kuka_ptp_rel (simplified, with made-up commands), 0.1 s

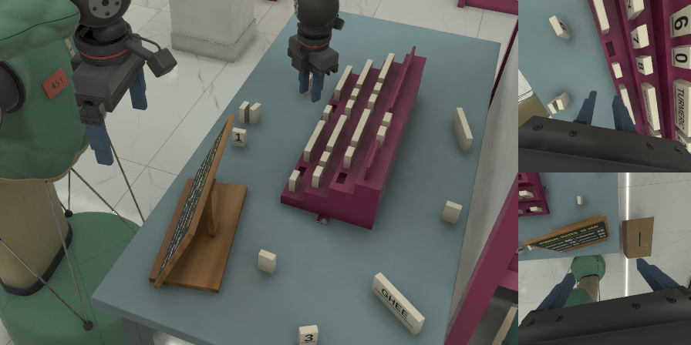R joints -1 121 32 123 -48 95 -136, 487 -372 361, 0 0 -100, 0 -100 0, 110. L joints 119 38 -113 114 -71 78 119, 684 103 114, 0 0 -100, 77 -64 0, 30. Torso joints 500. Base. Camera 813 -919 877, -16 69 -70, 97 24 0

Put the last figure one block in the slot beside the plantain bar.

R: PTP_REL {A1 0.03, A2 0.02, A3 0.02, A4 -0.05, A5 0.05, A6 0.05, A7 -0.02}
L: PTP_REL {A1 -0.40, A2 -0.42, A3 1.08, A4 2.18, A5 -0.28, A6 -0.28, A7 -5.70}
